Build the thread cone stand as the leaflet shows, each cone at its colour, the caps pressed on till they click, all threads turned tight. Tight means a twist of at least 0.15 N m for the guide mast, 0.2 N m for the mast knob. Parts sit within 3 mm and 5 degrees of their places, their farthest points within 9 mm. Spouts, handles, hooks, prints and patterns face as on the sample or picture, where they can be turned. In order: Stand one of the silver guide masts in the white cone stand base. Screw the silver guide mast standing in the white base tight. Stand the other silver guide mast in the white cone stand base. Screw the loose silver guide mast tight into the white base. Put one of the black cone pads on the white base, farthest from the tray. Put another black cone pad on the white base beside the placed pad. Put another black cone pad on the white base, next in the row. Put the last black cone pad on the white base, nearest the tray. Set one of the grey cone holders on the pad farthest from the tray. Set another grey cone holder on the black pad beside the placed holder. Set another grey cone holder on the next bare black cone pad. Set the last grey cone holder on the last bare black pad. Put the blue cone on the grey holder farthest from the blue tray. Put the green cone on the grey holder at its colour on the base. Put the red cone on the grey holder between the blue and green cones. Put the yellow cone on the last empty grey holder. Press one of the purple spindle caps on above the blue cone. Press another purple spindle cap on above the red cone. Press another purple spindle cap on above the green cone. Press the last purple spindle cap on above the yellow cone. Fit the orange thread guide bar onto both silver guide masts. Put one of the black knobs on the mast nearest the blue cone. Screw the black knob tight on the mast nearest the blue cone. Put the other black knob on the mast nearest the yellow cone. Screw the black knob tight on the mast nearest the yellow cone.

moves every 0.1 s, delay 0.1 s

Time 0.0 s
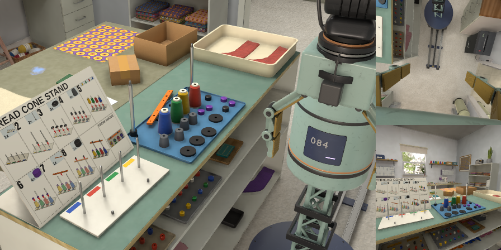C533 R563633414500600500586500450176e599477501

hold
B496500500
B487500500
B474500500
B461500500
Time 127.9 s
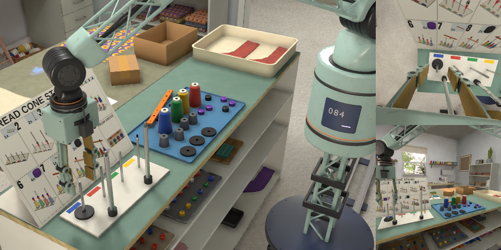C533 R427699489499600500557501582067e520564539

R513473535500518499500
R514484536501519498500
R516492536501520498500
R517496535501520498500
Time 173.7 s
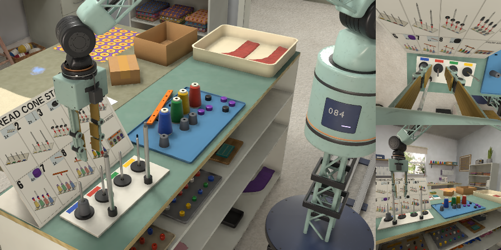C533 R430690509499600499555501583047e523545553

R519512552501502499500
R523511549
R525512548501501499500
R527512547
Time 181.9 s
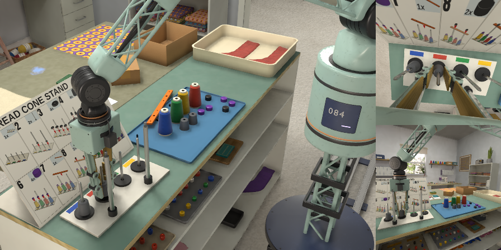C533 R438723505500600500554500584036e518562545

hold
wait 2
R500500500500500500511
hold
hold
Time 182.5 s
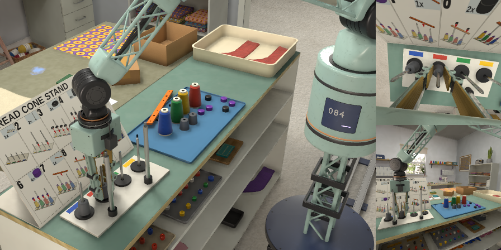C533 R438724505500600500554500584036e518562545

hold
hold
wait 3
R500489500
R500478500
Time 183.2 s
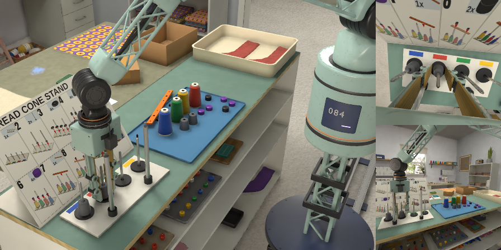C533 R438724505500600500554500584047e518562545

R500463500
R500456500
R502449502500501499500
R504447506500504499500
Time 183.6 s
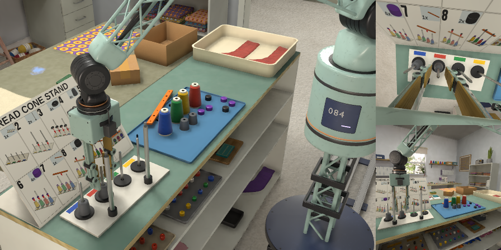C533 R438714505499600500554501584047e521553547

R509455515500509499500
R515466525501514499500
R520479531501517499500
R521488533500519499500
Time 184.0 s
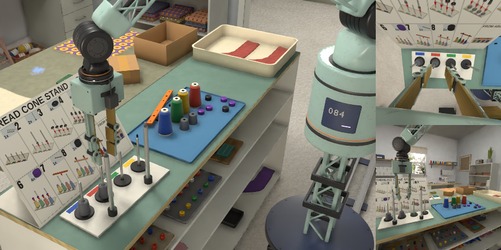C533 R441694509499600499561501579047e528538553

R522496534500520498500
R521500535501520498500
R521501534501519498500
R522502534501519498500
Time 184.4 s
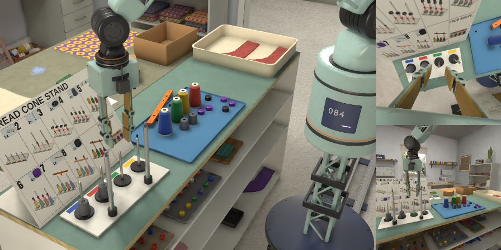C533 R449689523499600499580502560047e533527561

R521502534501519498500
R521502534501519499500
R521502533501519499500
R522501535501519499500
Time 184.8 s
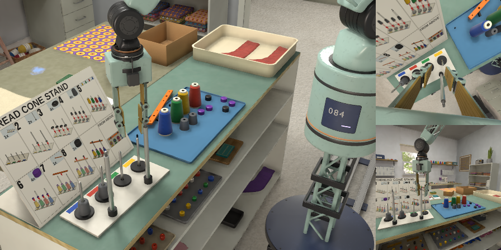C533 R458690537499600499594501535047e536520568

R521502534501519498500
R521502534501519498500
R521502533501519499500
R522502533501520499500
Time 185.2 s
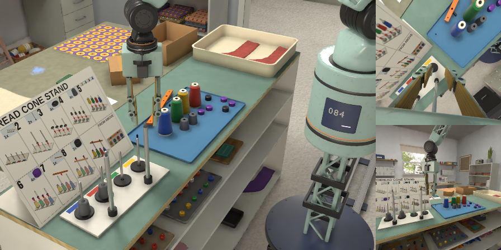C533 R467691551499600499600501508047e539514576

R522501534501520499500
R521502534501519499500
R521502534501519498500
R521502533501519498500
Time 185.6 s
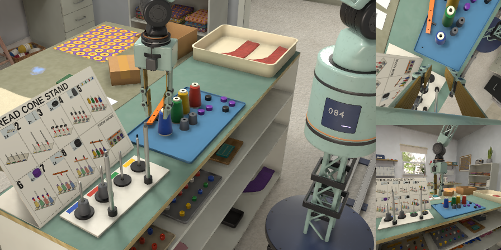C533 R477692567499600499597501475047e542509584

R521502534501519499500
R521501533501519499500
R522501533501519499500
R521503533501519499500
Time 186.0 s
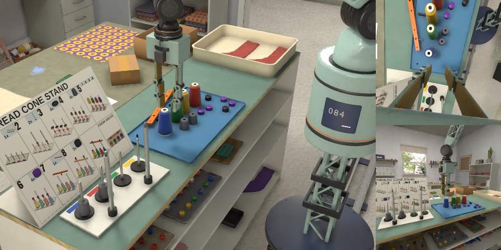C533 R486692581499600499586500449047e544505593

R521502534501519499500
R521502534501519499500
R521505533501519499500
R522510533501519498500
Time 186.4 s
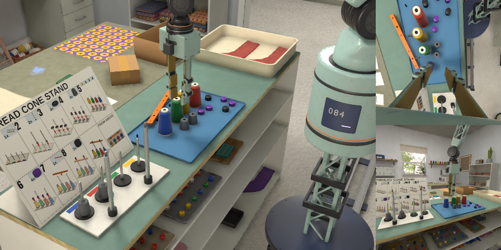C533 R495693595499600499569500427047e546502602

R521518533501519499500
R519527532501518499500
R516534524501514499500
R510536516501509499500
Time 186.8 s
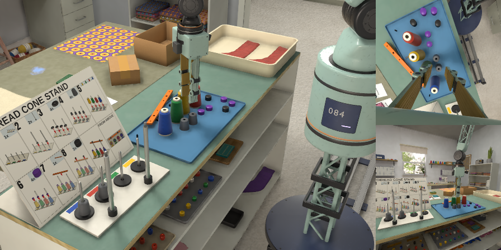C533 R504700609499600499546499411047e543504611

R505531507
R502523503502501500500
R501513501
R500507500
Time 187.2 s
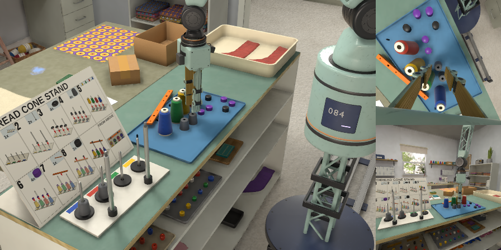C533 R507713614500600499538499408047e533514614

R500502501500500500500
hold
R500500500
hold
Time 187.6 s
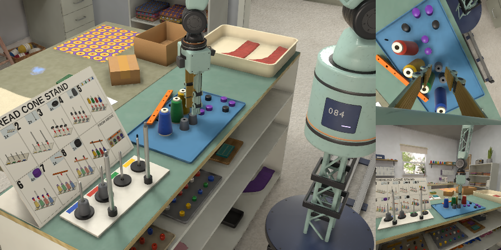C533 R506715614500600500538500408047e532515614

hold
hold
R500507500
R500514500
R500522500
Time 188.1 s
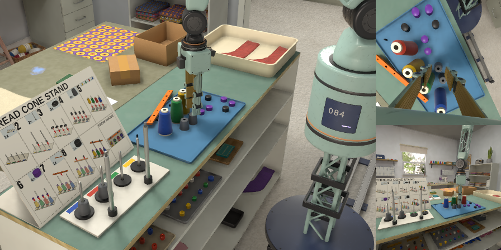C533 R507716614500600500538500408047e531516614

R500524500
R500521500
R499515500
R500508500
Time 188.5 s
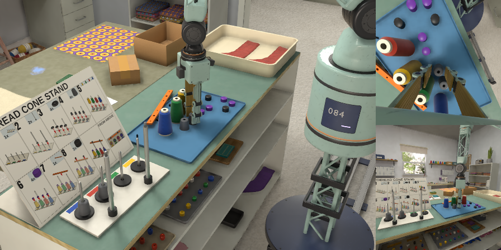C533 R506726614500600500538500408047e524524614

R500505500
hold
hold
R500500500
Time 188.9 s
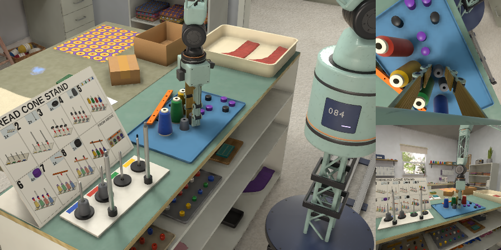C533 R507728614500600500538500408047e523526614

hold
R500500500500500500486
hold
hold
hold
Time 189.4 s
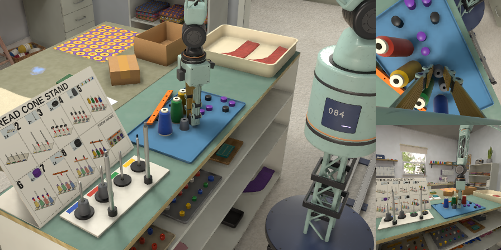C533 R507728614500600500538500408036e523526614

R500500500500500500495
hold
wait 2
R500490500
R500478499
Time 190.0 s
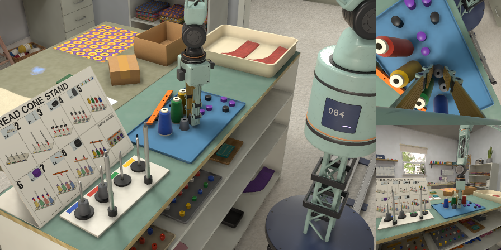C533 R507728614500600500538500408036e523526614

R500464495500498500500
R499458490500494500500
R497457480500488499500
R495461472500483499500
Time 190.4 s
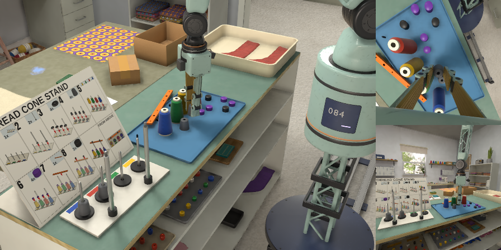C533 R506717613499600500540500408036e532515612

R492470467500481499500
R491477466500481499500
R489484467499481499500
R488488468499480500500
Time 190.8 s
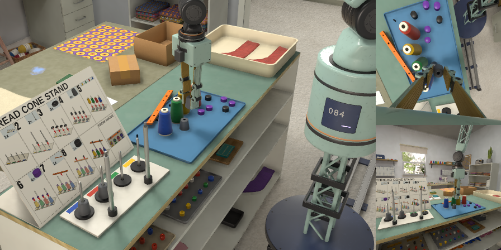C533 R503701599500600501563501423036e542505602

R486490469499480500500
R485491469499480500500
R484493470499481500500
R483495470499481500500
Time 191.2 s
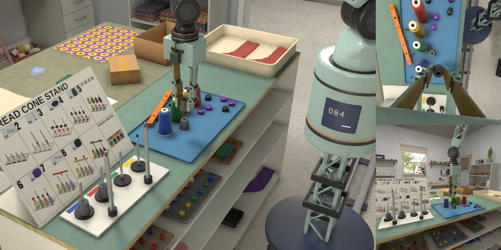C533 R498696586500600501583500444036e545504594

R482495471498481500500
R481495472499481501500
R480495473499481501500
R480495472499481501500
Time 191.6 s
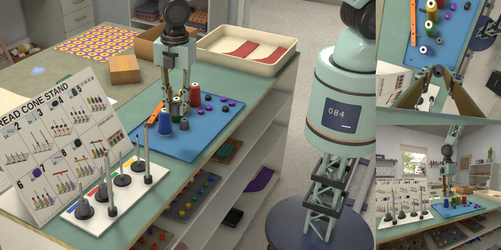C533 R490694574501600501595499469036e544505586

R479495473499480501500
R479495474499480501500
R478495474499481501500
R477496474499481501500
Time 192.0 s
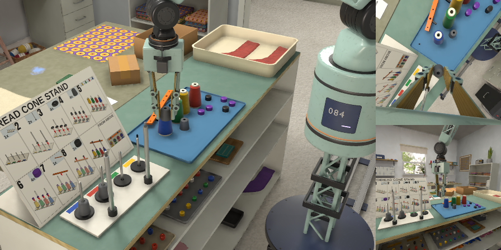C533 R482692563501600501600499498036e543508580

R478496474499481500500
R478496475499481501500
R477496475499481501500
R477497475499481501500
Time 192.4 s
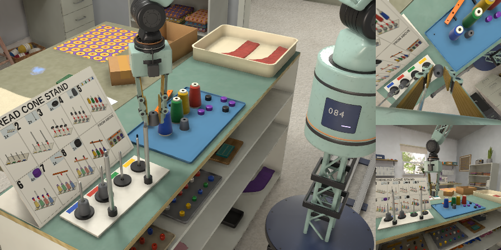C533 R473690552501600501597499526036e541512575

R478497474499481501500
R478497474499481501500
R478499474499481501500
R478500474499481501500
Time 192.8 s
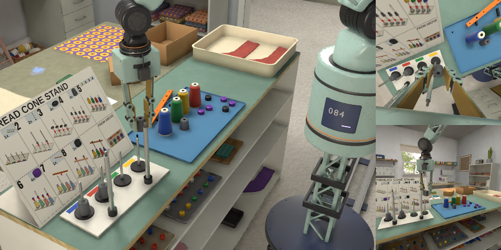C533 R463688541501600501585499552036e538517569

R479500473499480501500
R480502473499481501500
R482504475499483501500
R486508479499486501500
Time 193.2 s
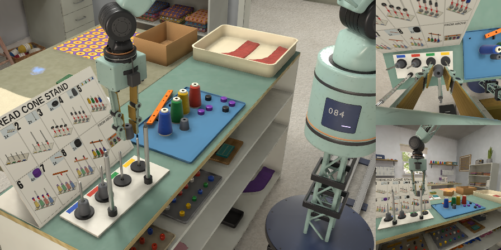C533 R454688530501600501567498574036e534524563

R490508486499490502500
R495509491499494501500
R497507496499497501500
R499504498
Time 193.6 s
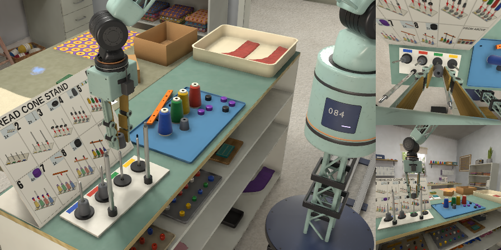C533 R450692524501600501555499584036e531530559

hold
hold
hold
R500504501
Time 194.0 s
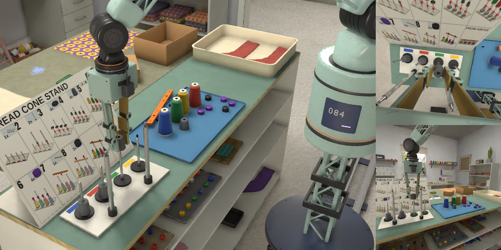C533 R450693523500600500554500584036e531530559

R500507501
R500509500
R500509500
R500512500
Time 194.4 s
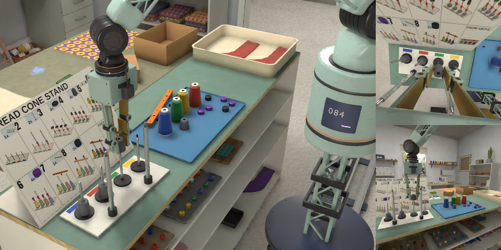C533 R450695523500600500554500584036e530532558

R500515500
R500520500
R500526500
R500535500
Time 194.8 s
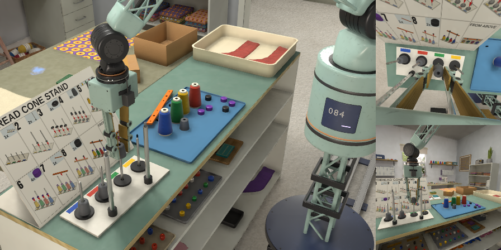C533 R450700523500600500554500584036e528535557

R500539500
R500537500
R500531500
R500522500
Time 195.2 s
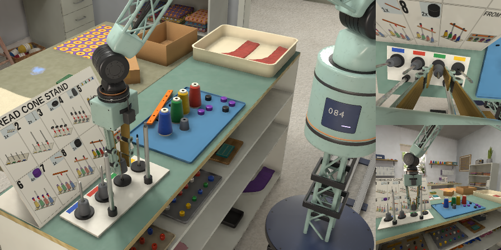C533 R450715523501600501554499584036e522545555

R500515500
R500508500
R500505500
hold
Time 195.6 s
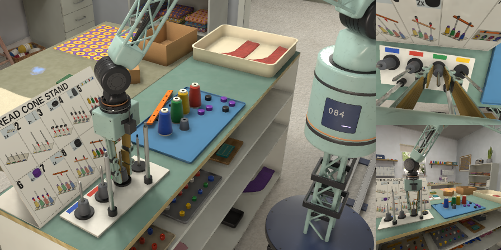C533 R449724523500600500554500584036e520550554

hold
hold
R500500500500500500511
hold
hold
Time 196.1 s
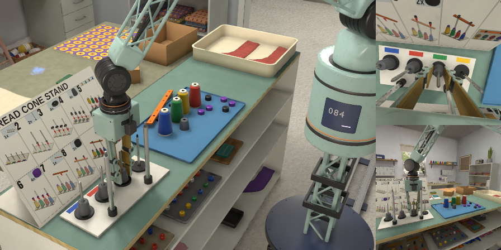C533 R450724523500600500554500584036e520550554

hold
hold
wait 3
R500490500
R500479500
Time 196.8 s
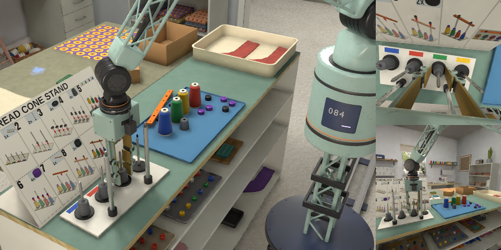C533 R450724523500600500554500584047e520550554

R501464500
R501457501
R502450503
R504448507
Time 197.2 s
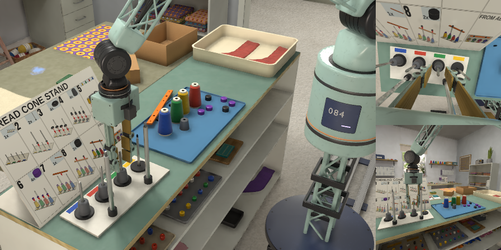C533 R450709523499600500554500584047e525541556

R509453515500499499500
R516462524
R525478534500499499500
R531492540
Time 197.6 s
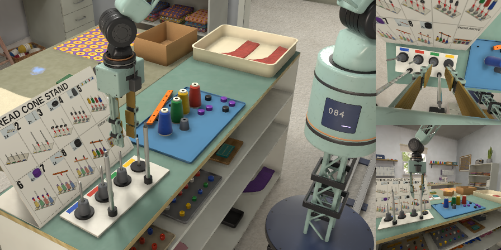C533 R455691531499600500553501585047e533526562

R535503542501499498500
R536509541501498498500
R536512541
R536512542501498498500
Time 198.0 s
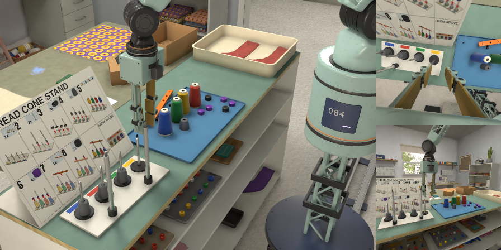C533 R469692548499600499551502586047e539515572

R535512542
R535512542501499499500
R533513544501499499500
R530513545
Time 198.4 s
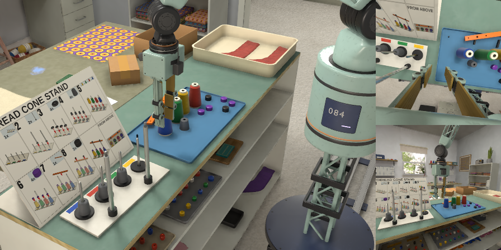C533 R482697563499600499550502587047e541510581

R527514547502498498500
R524516548
R519518549
R514520548501499499500
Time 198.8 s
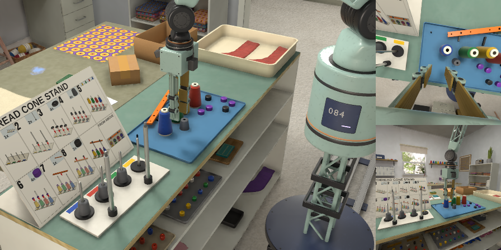C533 R494702583499600499548501588047e540509592

R509521542
R506520534501499499500
R503518522
R501514513
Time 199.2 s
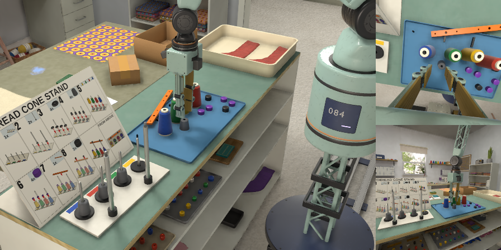C533 R499712602500600498547501588047e534513604

R500508505
R499505502
R499503500
hold
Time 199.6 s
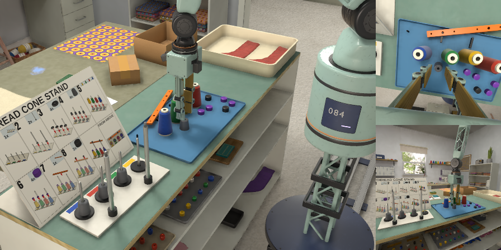C533 R498715604500600499547501588047e530517606

hold
hold
R500506500
R500514500
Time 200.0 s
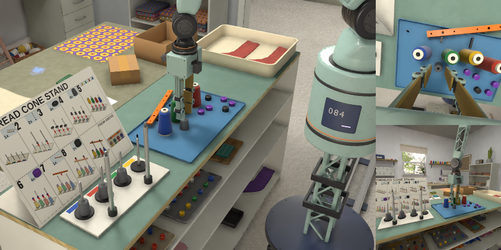C533 R498715604500600500547500588047e530517606

R500522500
R500524500
R500521500
R500515500
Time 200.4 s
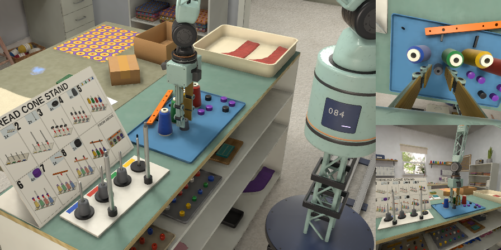C533 R498724604501600500547500588047e525523606

R501508500
R501504500
R500502500
hold
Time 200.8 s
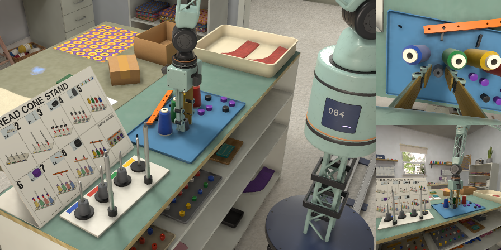C533 R499728604500600500547500588047e522527605

hold
hold
R500500500500500500486
hold
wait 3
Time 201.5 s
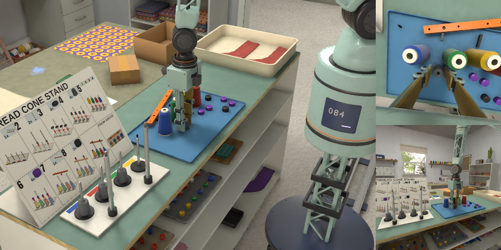C533 R498728604500600500547500588037e522527605

hold
R500500500500500500495
hold
hold
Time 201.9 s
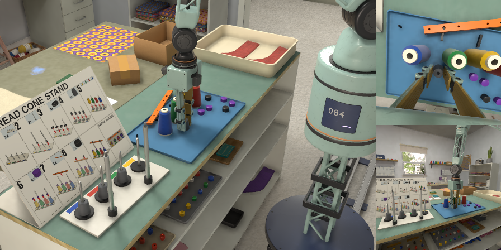C533 R498728604500600500547500588036e522527605

R500494496
R500486491
R500478480
R499474470
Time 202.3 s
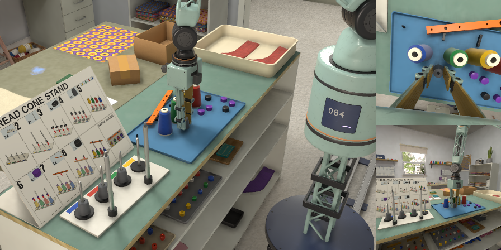C533 R498725602500600500547500588035e524525604

R495473461501501499500
R490473458500502499500
R484474457
R479475459499501500500
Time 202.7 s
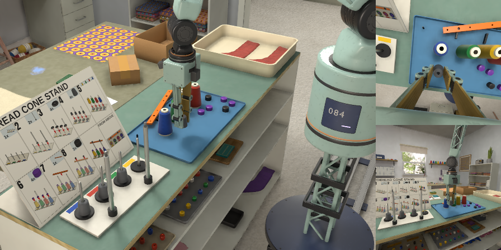C533 R496713585500600501548499587035e532517592

R476476460499502500500
R472477462
R470476464498501501500
R468477465498501501500
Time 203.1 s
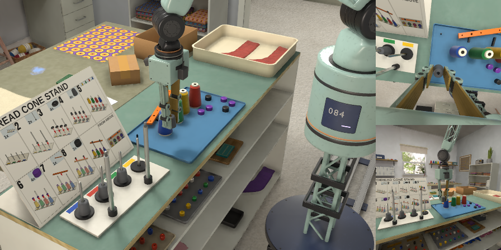C533 R485702569501600502550498586035e537513583

R467479465498502501500
R466481465
R466483464499502501500
R468485464
